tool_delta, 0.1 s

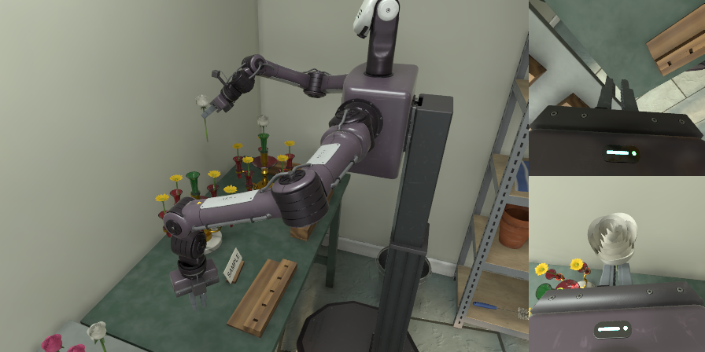R -243 538 1396, -75 65 16, 22 0 98, 4. L -193 794 693, 0 100 0, 90 0 44, 12. Base. Camera 984, -1 51 86, 100 3 0

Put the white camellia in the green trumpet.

R500448494502501498503 L500500500 B500500500
